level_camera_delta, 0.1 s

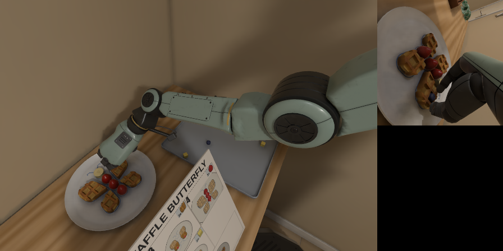R -234 547 342, -45 85 28, -53 0 -85, 11, tips 19 35 149, 20 78 151, 8 52 90, -13 48 79. Base. Camera 593, 1 74 67, 100 -2 0

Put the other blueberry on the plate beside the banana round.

R504481501500500500501t500500500i500500500m500500500r500500500 B500500500
